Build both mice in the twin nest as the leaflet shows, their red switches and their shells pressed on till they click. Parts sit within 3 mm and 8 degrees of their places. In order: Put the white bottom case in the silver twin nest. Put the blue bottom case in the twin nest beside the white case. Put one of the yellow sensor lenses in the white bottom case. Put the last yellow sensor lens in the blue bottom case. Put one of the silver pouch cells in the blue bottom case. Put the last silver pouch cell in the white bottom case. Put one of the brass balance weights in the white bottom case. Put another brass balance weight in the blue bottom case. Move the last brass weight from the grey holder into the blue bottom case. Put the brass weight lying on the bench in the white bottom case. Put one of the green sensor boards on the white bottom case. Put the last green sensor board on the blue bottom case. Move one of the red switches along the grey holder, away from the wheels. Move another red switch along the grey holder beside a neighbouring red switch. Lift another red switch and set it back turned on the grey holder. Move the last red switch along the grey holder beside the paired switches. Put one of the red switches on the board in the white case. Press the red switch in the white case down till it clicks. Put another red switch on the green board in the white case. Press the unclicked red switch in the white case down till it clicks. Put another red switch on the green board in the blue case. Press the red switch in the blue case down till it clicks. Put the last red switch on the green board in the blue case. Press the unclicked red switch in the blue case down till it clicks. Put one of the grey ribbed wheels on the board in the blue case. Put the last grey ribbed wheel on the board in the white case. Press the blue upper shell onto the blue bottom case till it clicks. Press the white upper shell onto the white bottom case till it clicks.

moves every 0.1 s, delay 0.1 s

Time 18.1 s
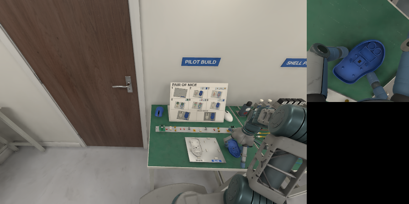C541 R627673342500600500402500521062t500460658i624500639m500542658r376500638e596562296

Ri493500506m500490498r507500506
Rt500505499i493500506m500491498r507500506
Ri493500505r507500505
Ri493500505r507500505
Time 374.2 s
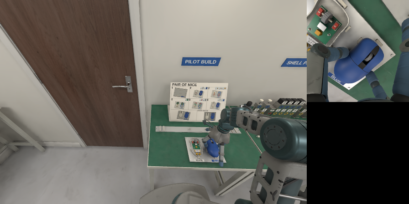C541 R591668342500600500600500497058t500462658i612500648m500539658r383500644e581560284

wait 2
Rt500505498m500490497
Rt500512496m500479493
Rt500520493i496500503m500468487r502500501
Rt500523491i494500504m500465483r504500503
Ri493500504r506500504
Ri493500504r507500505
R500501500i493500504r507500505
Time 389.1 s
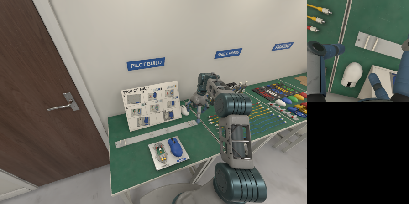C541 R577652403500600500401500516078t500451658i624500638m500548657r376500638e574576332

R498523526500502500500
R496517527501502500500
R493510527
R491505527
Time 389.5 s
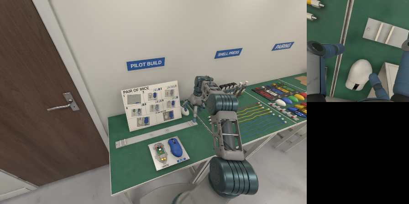C541 R576662413499600499402500519079t500451658i624500638m500549657r376500638e572585343

R490503525
R489502521
R487500515
R485500511e490511510
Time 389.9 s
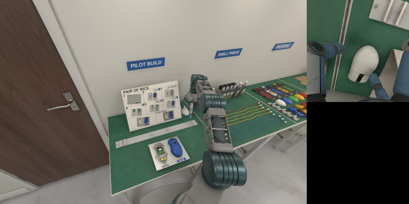C541 R572664424499600500402500519079t500451658i624500638m500549657r376500638e567592352

R485500509
R487501507
R492500504
hold
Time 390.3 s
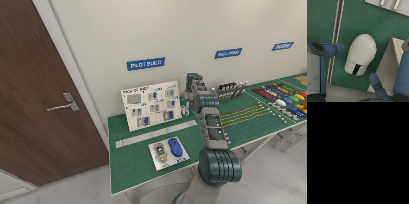C541 R566664428500600500402500519079t500451658i624500638m500549657r376500638e563595356

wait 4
R500500500
hold
hold
R500511500
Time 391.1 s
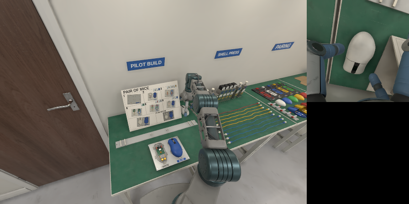C541 R565664428500600500402500519079t500451658i624500638m500549657r376500638e563595356

R500521501
R500522501
R499515500
R500507499
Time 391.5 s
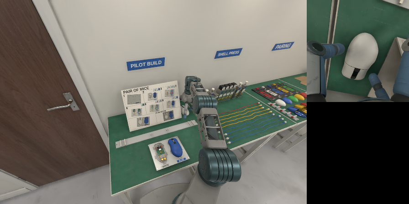C541 R565671429500600500402500519079t500451658i624500638m500549657r376500638e563598357

R500502500
hold
hold
Rt500505500m500495500
hold
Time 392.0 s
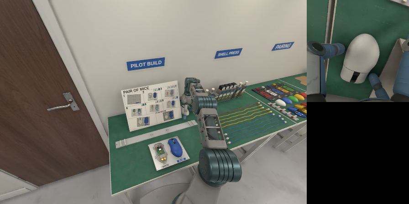C541 R565673429500600500402500519079t500451658i624500638m500549657r376500638e563598357

Rt500506500
Rt500506500m500495500
Rt500506500m500495500
Rt500506500m500495500
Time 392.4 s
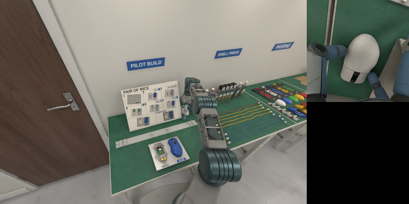C541 R565673429500600500402500519068t500457658i624500638m500544657r376500638e563598357

Rt500502499i499500501m500497499
Ri498500502r502500502
Ri497500503r503500502
Rr503500503
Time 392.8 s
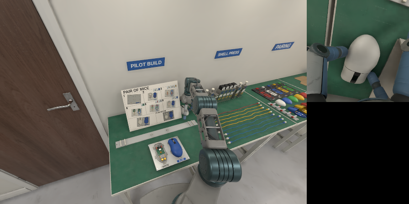C541 R565673429500600500402500519065t500459658i623500639m500543657r376500639e563598357

hold
Ri499500501r504500503
Rr502500502
R501500500500501500500
R503499498500507500500r502500501
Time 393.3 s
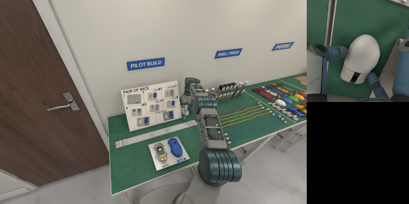C541 R565673429500600500402500519064t500459657i621500641m500543657r381500643e563598357

R506499495500513500500r501500500
R508499493500517500500
R508500494500517500500r501500501
R504500497500511500500
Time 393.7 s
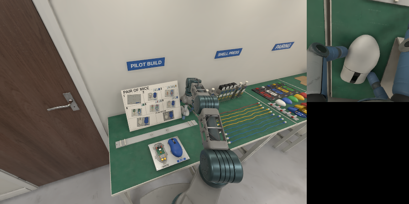C541 R567672427500600500406500535064t500459657i620500641m500543657r383500643e564596355

hold
hold
R501500499
hold
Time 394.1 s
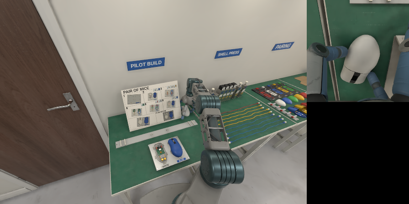C541 R568672426500600500410500544064t500459657i620500641m500543657r383500645e565596355

hold
Rm500498500
Rt500501500m500499500
Rt500499500m500501500
Rt500496500m500503500
Rt500495500m500504500
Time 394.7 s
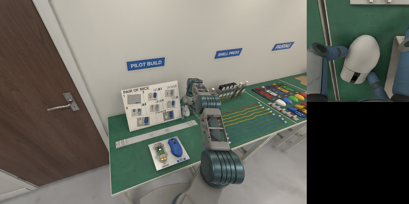C541 R569672426500600500410500544065t500459657i620500641m500543657r384500645e565595355

Rt500495500i501500499m500503500r499500499
Ri502500498r496500496
Ri503500497r494500495
Rr494500495
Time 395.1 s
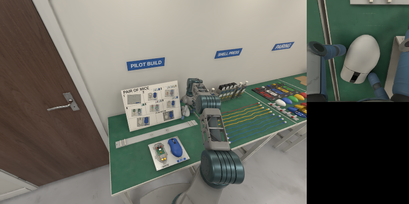C541 R569672426500600500410500544074t500454657i621500641m500546657r383500644e565595355

Ri502500498
Rr498500498
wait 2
R499499501500489500500
R499498501500479500500
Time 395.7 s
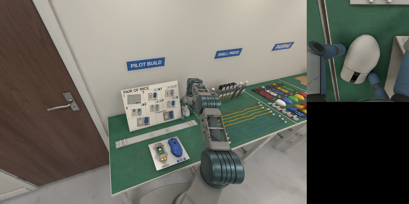C541 R569672426500600500410500544074t500453657i624500638m500547657r376500638e565595355

R499498501500472500500e500505501
R499499501500471500500
R499502501500480499500
R499504500500491499500
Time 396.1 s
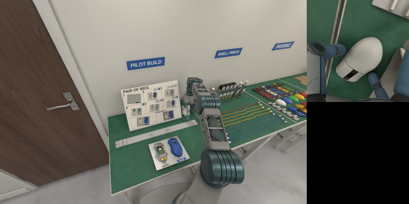C541 R568671426500600500400500508074t500453657i624500638m500547657r376500638e565596355

R499504500500497500500
hold
hold
hold
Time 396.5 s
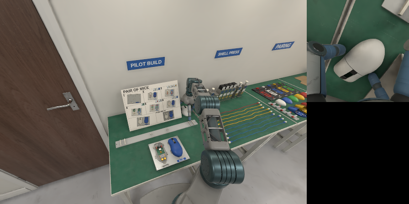C541 R568672426500600500400500499074t500453657i624500638m500546657r376500638e565597355

Rt500505500m500496500
hold
Rm500496500
Rt500505500m500496500
Rt500505500m500496500
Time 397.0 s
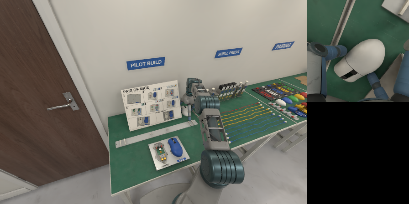C541 R568672427500600500400500500067t500457657i624500638m500543657r376500638e565597355

Rt500505500m500496500
Rt500505500m500496500
Rt500505500m500496500
Rt500502499m500497499r500500501
Rt500503499i495500504m500496499r503500503
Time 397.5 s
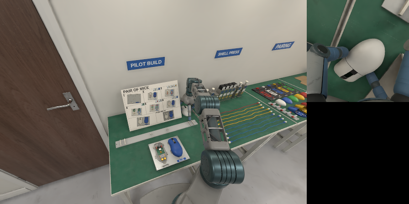C541 R568672427500600500400500500059t500461658i624500638m500540657r376500638e565597355

Rt500504499i494500505m500494499r506500505
Ri494500505m500495499r507500506
Ri495500504r507500505
Ri495500504r507500505
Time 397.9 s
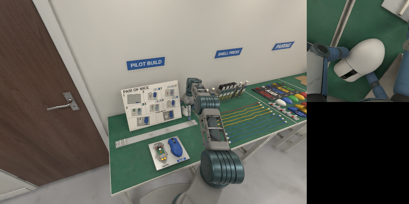C541 R568672427500600500400500500058t500461658i619500642m500539657r381500642e565597355

Ri495500504
R500500500
R500498500
R500494500
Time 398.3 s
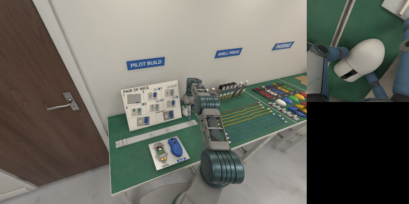C541 R568672427500600500400500500058t500462658i613500647m500539657r387500647e565596355

R500490500
R500491500i499500501r501500501
hold
hold
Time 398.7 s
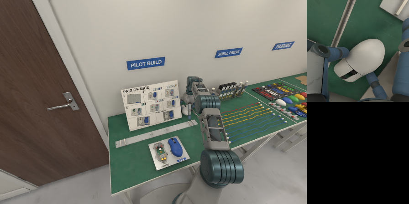C541 R568669427500600500400500500058t500462658i613500647m500539657r388500647e565595355

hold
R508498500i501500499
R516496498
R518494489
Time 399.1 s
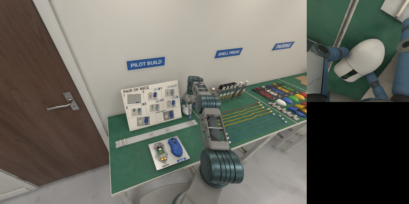C541 R570668426500600500400500500058t500462658i612500648m500539657r388500648e565595355

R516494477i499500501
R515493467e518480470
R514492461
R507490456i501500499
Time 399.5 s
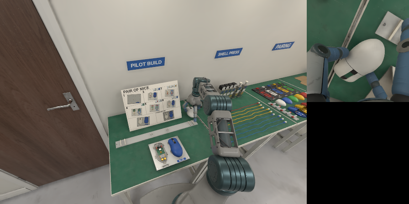C541 R577666416500600500400500500058t500462658i612500648m500539657r388500648e571590347

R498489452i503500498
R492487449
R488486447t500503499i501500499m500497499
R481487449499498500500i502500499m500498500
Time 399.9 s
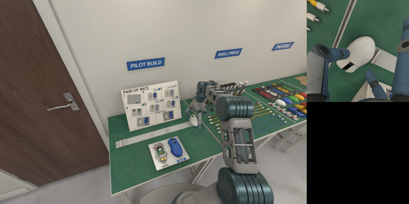C541 R576662395500600501400500500051t500465657i614500646m500535656r389500648e575577328

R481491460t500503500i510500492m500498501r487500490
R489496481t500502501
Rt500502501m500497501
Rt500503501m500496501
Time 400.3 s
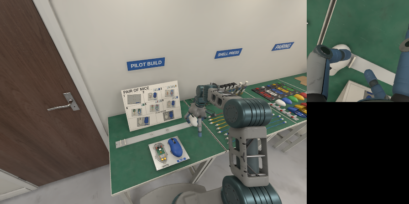C541 R570658382501600501400501498046t500468657i622500640m500533657r378500640e573568314

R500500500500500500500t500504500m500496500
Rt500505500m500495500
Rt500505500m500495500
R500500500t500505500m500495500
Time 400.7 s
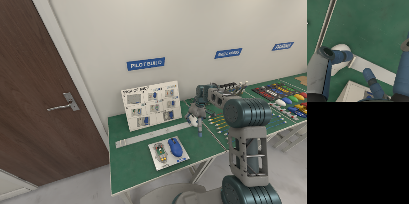C541 R570659382501600501400501498036t500473657i624500638m500528657r376500638e573568314

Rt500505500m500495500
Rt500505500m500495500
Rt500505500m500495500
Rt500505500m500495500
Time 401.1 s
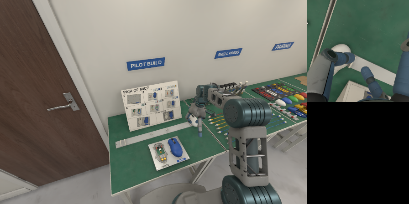C541 R570659382501600501400501498024t500479658i624500638m500522658r376500638e573568314

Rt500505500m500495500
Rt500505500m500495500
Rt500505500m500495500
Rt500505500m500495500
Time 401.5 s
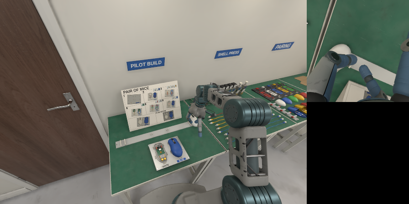C541 R570659382501600501400501498012t500485658i624500638m500516658r376500638e573568314

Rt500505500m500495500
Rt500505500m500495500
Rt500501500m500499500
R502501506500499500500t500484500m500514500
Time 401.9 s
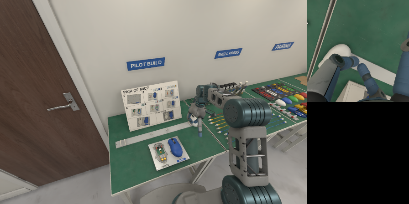C541 R570659382501600501400501498000t500491658i624500638m500511658r376500638e573568314

R506502515500498500500t500472500m500527500
R508503521500497500500t500465500m500534500
R508503523500496500500
R508502523500496500500
